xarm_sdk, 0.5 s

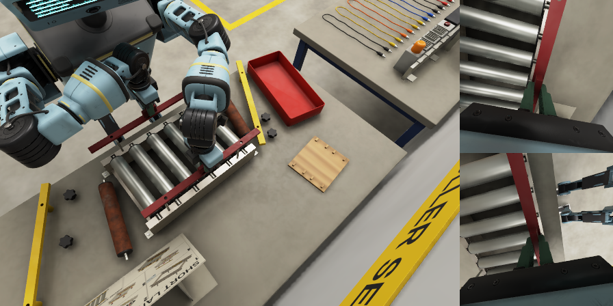R 339 -7 991, 1 -1 -100, -100 -1 -1, 11. L 617 6 993, 1 0 -100, 100 0 1, 11. Base. Camera 922 -191 1716, -35 34 -87, 65 76 3
right.set_servo_cartesian([338.7, -7.4, 991.4, -179.3, -0.4, -89.6])
right.set_gripper_position(86)
left.set_servo_cartesian([617.3, 6.1, 993.1, 179.4, -0.1, 90.2])
left.set_gripper_position(86)
base.move(0.0, 0.0, 0.0)

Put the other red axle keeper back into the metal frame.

right.set_servo_cartesian([335.5, -0.4, 970.6, -179.4, -0.2, -89.6])
right.set_gripper_position(0)
left.set_servo_cartesian([614.7, -0.8, 972.3, 179.4, 0.0, 90.2])
left.set_gripper_position(0)
base.move(0.2, 0.1, 0.0)
